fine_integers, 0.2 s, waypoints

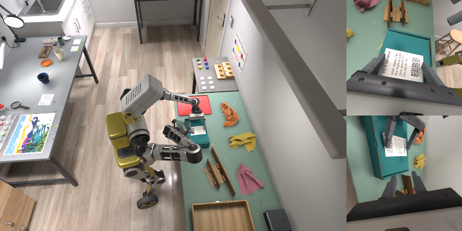R 394 -103 177, 76 3 -65, 65 3 76, 40. L 490 -24 92, -15 -76 -64, -98 22 -3, 98. Base. Camera 35 -850 1458, 19 58 -79, 95 -31 -1
39411,-10347,17744,16709,17484,8091,4000,49018,-2399,9164,14720,-18642,7257,9765,0,0,0

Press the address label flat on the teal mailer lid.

39455,-10359,17724,16716,17484,8087,4000,49118,-1916,10371,14782,-18655,7125,9765,1,0,0
